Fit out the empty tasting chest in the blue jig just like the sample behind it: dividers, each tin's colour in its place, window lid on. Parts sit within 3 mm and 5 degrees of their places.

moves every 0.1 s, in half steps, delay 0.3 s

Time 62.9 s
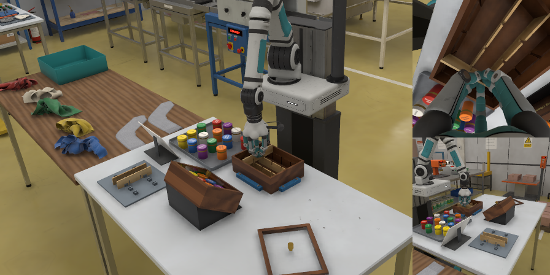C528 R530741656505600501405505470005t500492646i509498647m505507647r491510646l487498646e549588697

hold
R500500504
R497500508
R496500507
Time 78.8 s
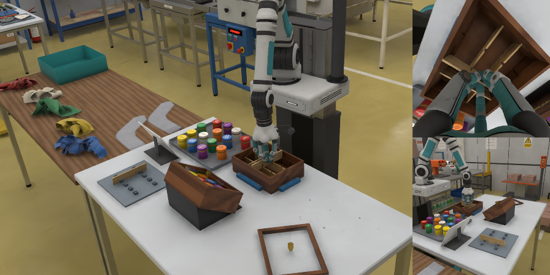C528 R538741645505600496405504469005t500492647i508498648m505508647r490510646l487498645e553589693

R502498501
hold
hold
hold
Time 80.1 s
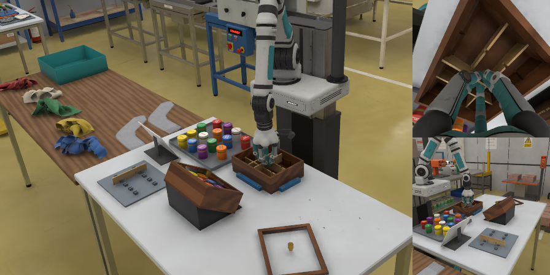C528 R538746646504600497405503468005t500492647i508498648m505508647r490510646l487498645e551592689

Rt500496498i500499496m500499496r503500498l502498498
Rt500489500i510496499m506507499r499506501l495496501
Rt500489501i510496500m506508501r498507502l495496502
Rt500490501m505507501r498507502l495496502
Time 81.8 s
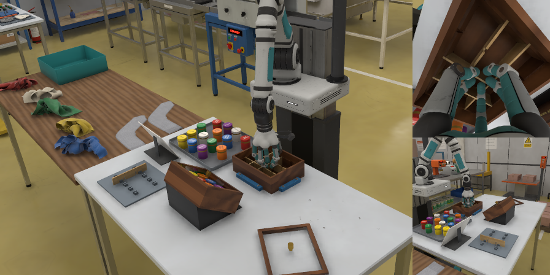C528 R538747645504600496405503468021t500482646i519494647m510513645r488516647l481494647e551592688

R492452505t500490503
R477436507500502500500t500497501m501503501
R452436508502506501500t500505498m498495498
R423454510502508501500t500507498m497493498
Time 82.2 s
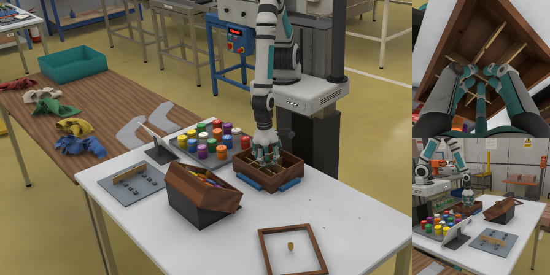C528 R538743645504600497405503468034t500473649i520494647m515522649r488517647l480494647e552591690

R403474511502510501500t500506498m497494498
R394484513502510501500
R393488512502512501500
R394490513502512501500
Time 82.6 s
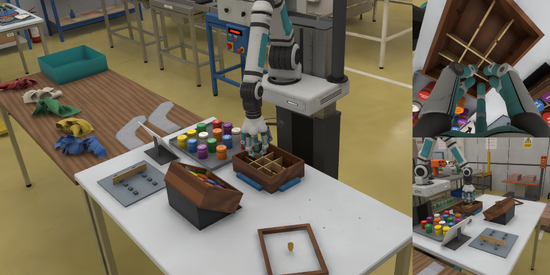C528 R525732647504600497404503473029t500477648i520494647m514519648r487517647l480493647e552587700

R394492513502512501500
R394494513502514501500
R394496513501514503500
R394496513501514503500
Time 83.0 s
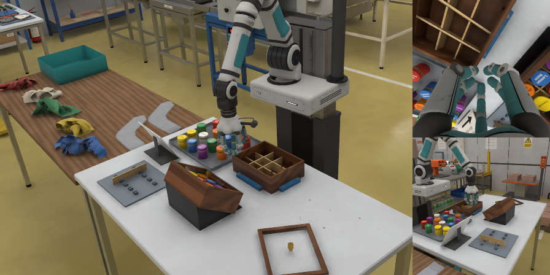C528 R502730649504600498402503481027t500479647i520494647m512517647r487517647l480493647e543589701

R396496514501516503500
R396498514501516503500
R396498514502516501500
R394498513503516502500
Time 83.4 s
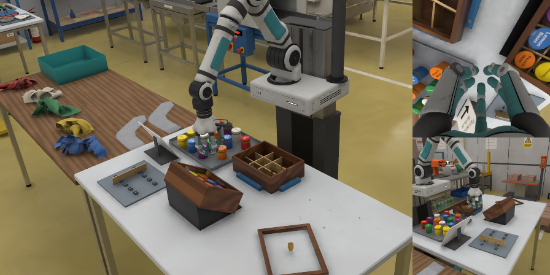C528 R479729651503600498400503492027t500479647i520494647m512517647r487517647l480493647e533593699

R394500513502514504500
R394502513501514503500
R396502514501514503500
R396502514501514503500
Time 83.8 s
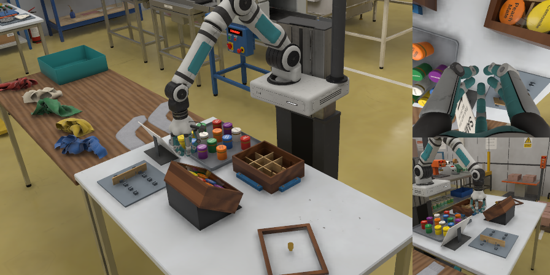C528 R456729653502600499400502504027t500479647i520494647m512517647r487517647l480493647e521600698

R395504511501514503500
R395506511501514503500
R397510512501512503500
R397514512499512502500
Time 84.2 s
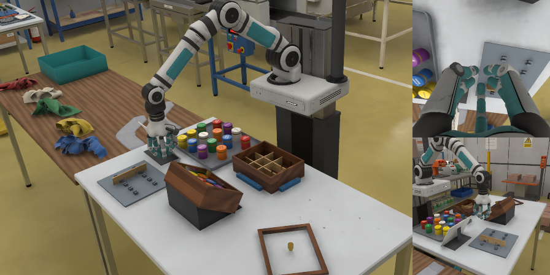C528 R434730656501600500401501514027t500479647i520494647m512517647r487517647l480493647e509610697

R404524512499510502500
R417534511501508503500
R435538508501506503500
R456534505501506503500
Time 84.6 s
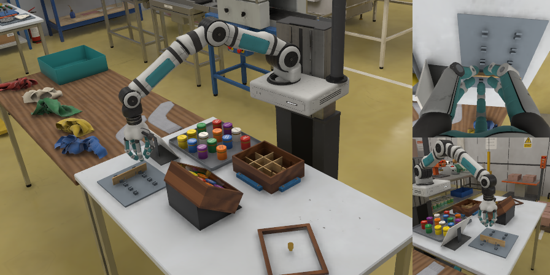C528 R411733658501600500403501523027t500479647i520494647m512517647r487517647l480493647e497626697

R476522504
R492508502
R500500500
hold
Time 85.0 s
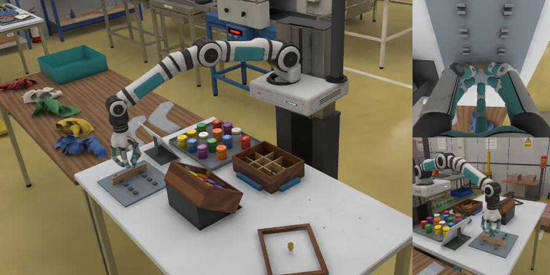C528 R398741659501600501404500528027t500479647i520494647m512517647r487517647l480493647e488646697

hold
hold
hold
R504496500
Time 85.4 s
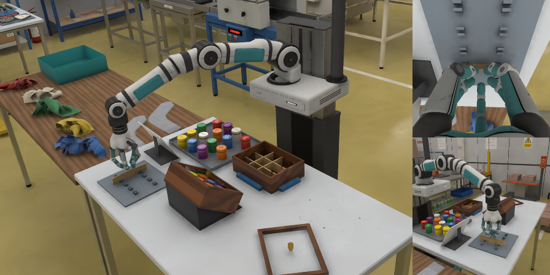C528 R397742659500600500404500528027t500479647i520494647m512517647r487517647l480493647e487648697

hold
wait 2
R501516506
R502532508
R502536508
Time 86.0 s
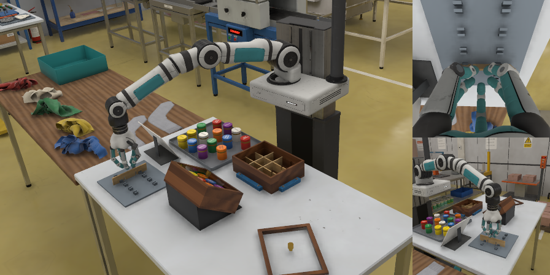C528 R398741659500600500404500528027t500479647i520494647m512517647r487517647l480493647e488647697

R502526504
R502514501
hold
hold
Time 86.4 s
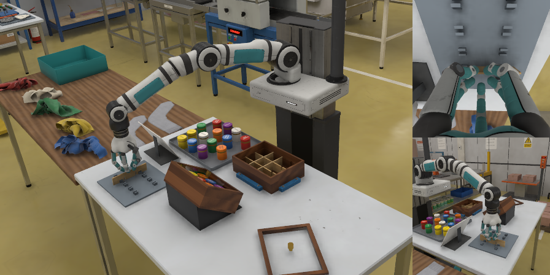C528 R398747660500600500404500528027t500479647i520494647m512517647r487517647l480493647e487650697

Rt500503500i498501500m499498500r502498500l502501500
Rt500506500i495502500m497495500r503495500l505502500
Rt500506500i495502500m497495500r503495500
Rt500506499i494502499m496495499r504495499l506502499
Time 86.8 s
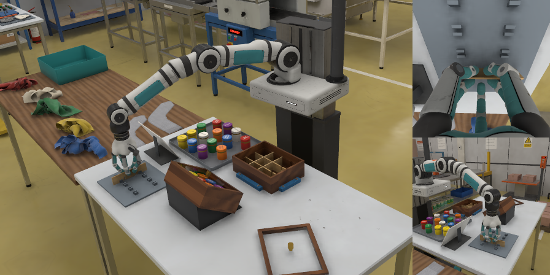C528 R398749660500600500404500528026t500479647i520494647m512517647r487517647l480493647e487652697

Rt500507499i494502499m496495499r504495499l506502499
Rt500501499i499500499m496495499
Rm497494499r503496500l506501500
Rm497494499r503496500l506501499
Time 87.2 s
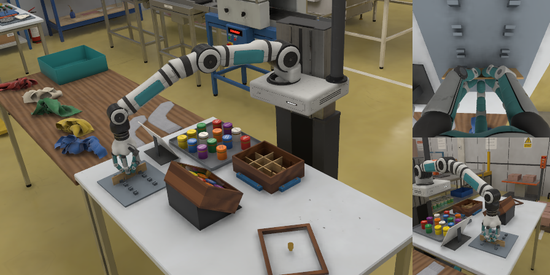C528 R398749660500600500404500528014t500485647i515495647m509513647r491512647l485496647e487652697

Rm497494499r503496500l507501499
Rm495493501r505494501l508502500
Rm495493501r505494501l509502501
Rt500504498i496502498m494492496r506493497l510503497
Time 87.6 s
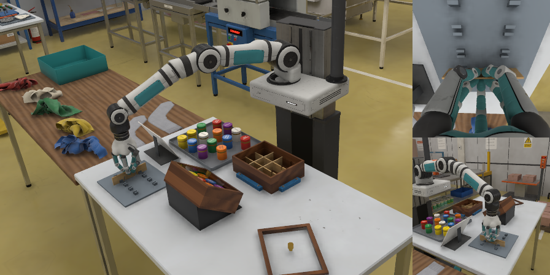C528 R398749660500600500404500528010t500484647i515494647m507510648r493509648l488497648e487652697

Rt500509496i489504494m491487488r509488489l514504489
Rt500514493i483506490m487482483r512483483l520507483
R502494501t500514492i483507490m486482483r513483483l521507483
R502480501i486507491m487482484r512484485l520507485
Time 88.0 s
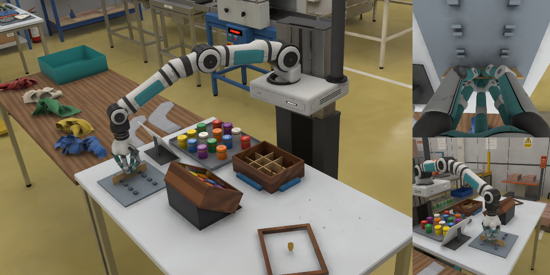C528 R398749660500600500404500528008t500484647i515494647m506508651r495507651l490496651e487652697

R503462502
R504438500498498499500
R512420500l520506486
R537418498500498500500
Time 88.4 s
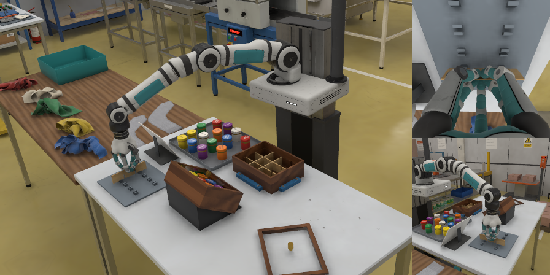C528 R397746660500600501404500528005t500486646i511494645m505508648r495507647l490497648e487651697

R567430495
R591452494500496500500
R605472496
R608484498501496498500
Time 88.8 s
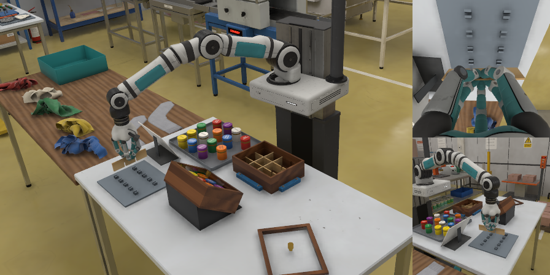C528 R403731659500600500404500527005t500487646i511494645m506508648r495507647l490498648e490638698

R608488498
R607492500499496497500
R608494498499496497500
R608494498499496497500
